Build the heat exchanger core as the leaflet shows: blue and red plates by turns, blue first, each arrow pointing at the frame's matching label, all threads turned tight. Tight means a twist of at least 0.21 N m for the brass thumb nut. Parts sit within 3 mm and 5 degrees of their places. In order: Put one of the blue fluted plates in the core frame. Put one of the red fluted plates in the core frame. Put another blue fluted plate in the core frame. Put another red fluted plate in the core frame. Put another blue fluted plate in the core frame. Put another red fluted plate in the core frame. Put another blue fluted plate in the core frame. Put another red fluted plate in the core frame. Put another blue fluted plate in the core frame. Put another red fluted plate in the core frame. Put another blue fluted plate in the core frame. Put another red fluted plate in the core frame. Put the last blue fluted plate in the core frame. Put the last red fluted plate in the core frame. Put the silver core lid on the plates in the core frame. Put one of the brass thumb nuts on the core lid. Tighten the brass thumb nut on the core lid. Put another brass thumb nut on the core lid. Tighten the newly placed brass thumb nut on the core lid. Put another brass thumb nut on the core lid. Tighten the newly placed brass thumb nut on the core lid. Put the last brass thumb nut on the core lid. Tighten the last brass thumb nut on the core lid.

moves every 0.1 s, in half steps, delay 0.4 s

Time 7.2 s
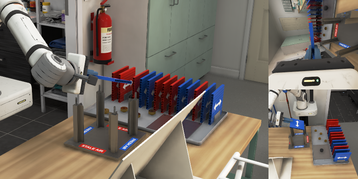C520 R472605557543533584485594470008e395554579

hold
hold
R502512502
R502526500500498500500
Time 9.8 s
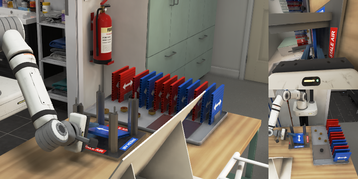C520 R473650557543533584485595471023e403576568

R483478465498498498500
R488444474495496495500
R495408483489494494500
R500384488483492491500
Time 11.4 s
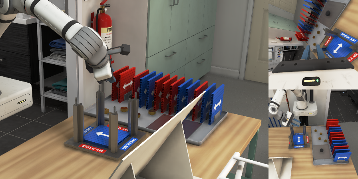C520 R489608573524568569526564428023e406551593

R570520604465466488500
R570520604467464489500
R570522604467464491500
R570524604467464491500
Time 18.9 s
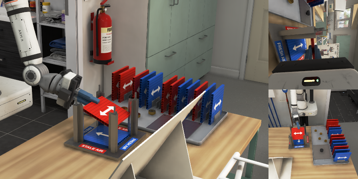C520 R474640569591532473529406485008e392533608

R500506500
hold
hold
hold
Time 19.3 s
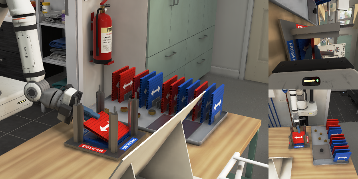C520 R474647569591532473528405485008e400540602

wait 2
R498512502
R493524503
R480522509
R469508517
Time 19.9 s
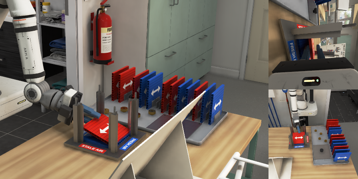C520 R475647569591532473528405485023e400540602

R463484529501500504500
R470460534503500507500
R481428544503498509500
R489406553504498513500
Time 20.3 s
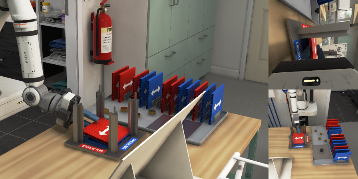C520 R471651571591532473528405485023e401542600

R500392561504500515500
R510392564505502519500
R529408571508502526500
R546424578513502534500
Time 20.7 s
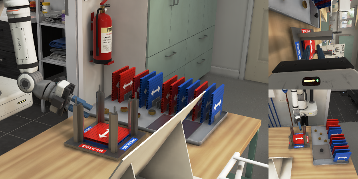C520 R467638579589538474534408483023e388529614

R563454585517502543500
R577478587520504550500
R585500587522506552500
R589512591522506554500
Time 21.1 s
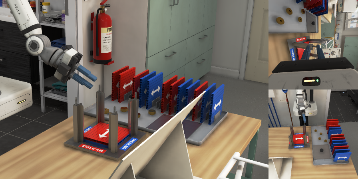C520 R472618594580554476550416477023e367518634

R586516593522506554500
R587514591520508554500
R585516589520508552500
R583518588518508552500
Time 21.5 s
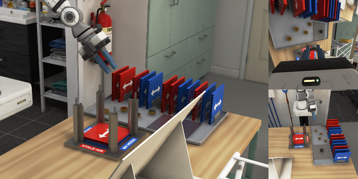C520 R488616612555582483574443464023e378521637

R573522578517508545500
R559524564514506537500
R536524540510504524500
R519522519504502511500
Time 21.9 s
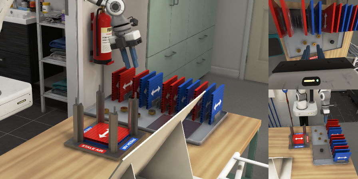C520 R506619631519598493586480454023e406534640

R505514507
R500504502500500500500
hold
hold
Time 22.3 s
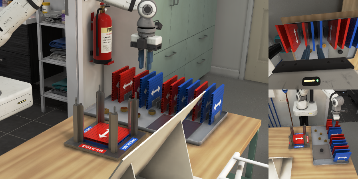C520 R515625641500600500587500450023e423549642

R500512498
R502522498502500498500
R502536498
R500542498
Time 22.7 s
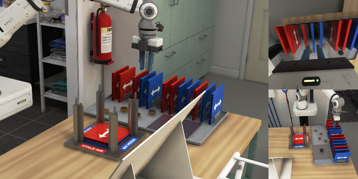C520 R515625641500600500587500450023e424549642

R500540500
R500530500
R500516500
hold
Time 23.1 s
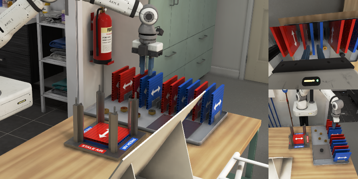C520 R515632641500600501587500450023e425551642

hold
R500498500500500500484
hold
hold
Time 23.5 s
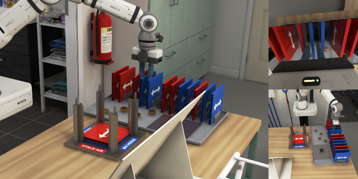C520 R515636641501600501587500450023e426552641

hold
hold
hold
hold
R498500500500500500497
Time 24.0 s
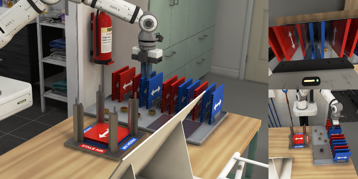C520 R515636641501600501587500450008e426552641

hold
hold
R500500500
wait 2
R500486500
R500470500
R497444493502502500500
R491426482508506499500
R477420454520516501500
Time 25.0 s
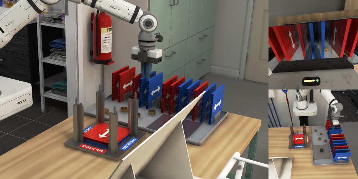C520 R515635641500600501587500450008e425551641

R461424427532524501500
R450432409540530502500
R444440408544534505500
R442450406545540507500
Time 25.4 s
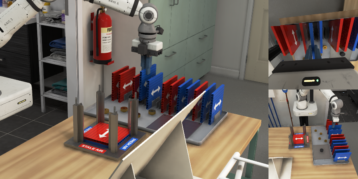C520 R514624639501600505585502448008e421547638

R442460404547544510500
R443470400549548512500
R447480400548550514500
R451488399548550516500
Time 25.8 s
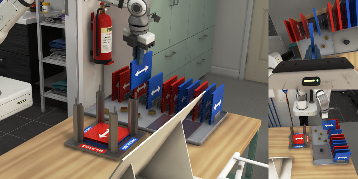C520 R504611620502595533572521433008e412541623

R454492397548550518500
R454494395548548518500
R452498395549548520500
R452502393551546520500
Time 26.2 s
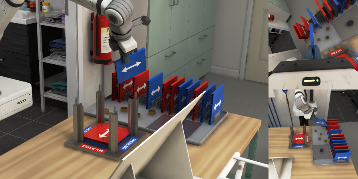C520 R492605600511579561543551426008e406542608

R450508393551542520500
R455514404546536517500
R462518419538530516500
R474516445527520510500
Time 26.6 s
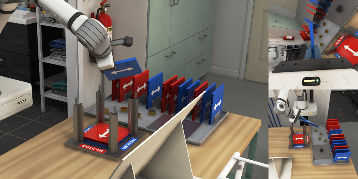C520 R483604578527557578510579439008e401548591

R485516467515510505500
R494510487506504501500
R498504498
hold
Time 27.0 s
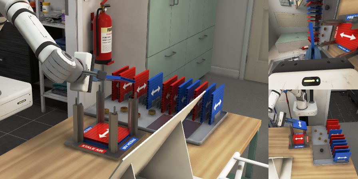C520 R474607559541536584487593467008e397556578

hold
R499512504
R497528504
R497542504
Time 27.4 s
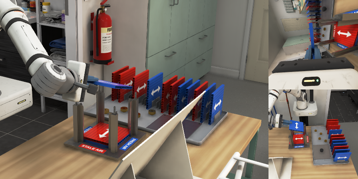C520 R473609556543532584485595471008e396557577

R500550502
R499558504
R500566502
R500574500
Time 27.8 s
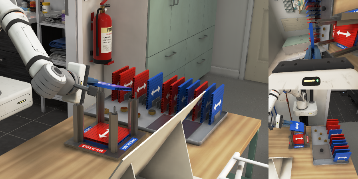C520 R472614556543532584485595471008e397558576

R498582502
R500582502
R500578502
R500562502
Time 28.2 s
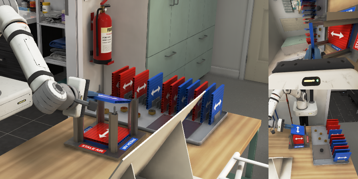C520 R473627557543532584486595471008e399564573

R499542504500500502515
R501518504
hold
hold
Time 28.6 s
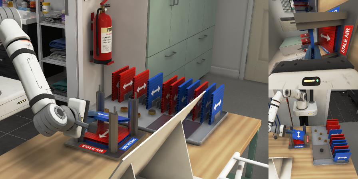C520 R473642557543532584485595471008e402572570

hold
hold
hold
R498512498
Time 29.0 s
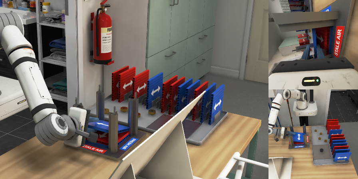C520 R473645557543533584485595471023e402573569

R497524495
R489524480
R483508467498500498500
R483480467
R490448476495498495500
R498414486489494492500
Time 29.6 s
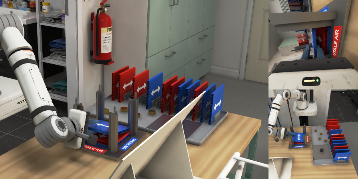C520 R472649557543533584485595471023e402576568

R505388493485490490500
R516376501482488487500
R524378512478486486500
R539394533472482483500
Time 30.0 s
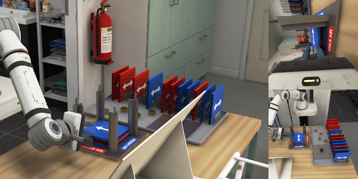C520 R470642550543534584488594468023e399573568

R554414553468478483500
R569448576466474482500
R577480589466474482500
R582498596466472482500
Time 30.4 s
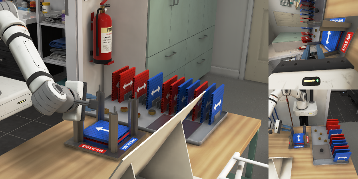C520 R474615553538544581502588452023e399561576

R582506596466472484500
R580508596466470484500
R580512598466470482500
R580516598466470482500
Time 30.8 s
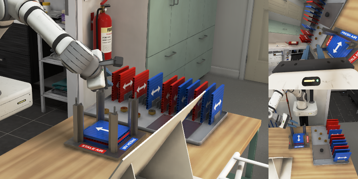C520 R488609568531557576520575437023e406555588

R578516597468470485500
R576518597468470485500
R576520597468468485500
R575520599468468485500
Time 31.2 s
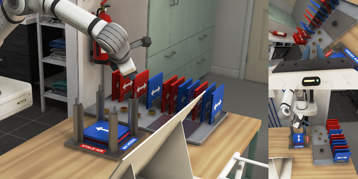C520 R506611590522573565546551427023e416554601

R575522599468468485500
R573522599468468485500
R569524598468468485500
R560528591472470487500
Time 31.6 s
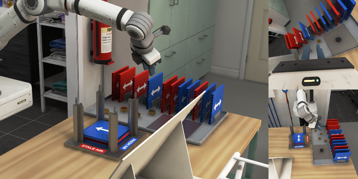C520 R522615611517584551566529431023e426559613

R549530575478476488500
R533530548485484492500
R517524523493492495500
R505514507
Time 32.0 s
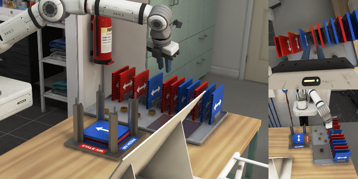C520 R535620629516592537581509442023e436568627

hold
R500500500
hold
R500502500
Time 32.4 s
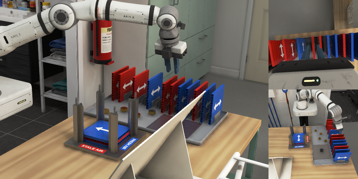C520 R541625638517594530587500450023e439572631

R498510502
R498518502
R498532502
R500542502
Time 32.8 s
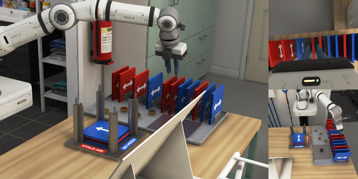C520 R541626638517594530587500450023e439573631

R500538502
R500528500
R498514500
hold
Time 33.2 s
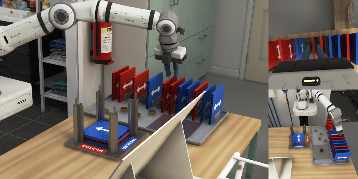C520 R541632638517594530587500450023e439572631

R500498500
R500498500500500498484
hold
R498500500500500500500
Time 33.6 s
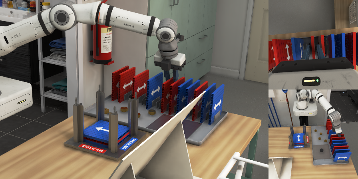C520 R541636638517594530587500450023e439573631

R500500500
R500500500
hold
R500500500500500500497
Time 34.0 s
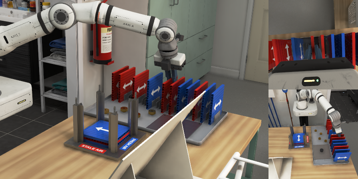C520 R541636638518594530587500450008e438572631

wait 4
R500488500
R498474500
R495452495498500500500
R484438483494500501500
R461444453484498499500
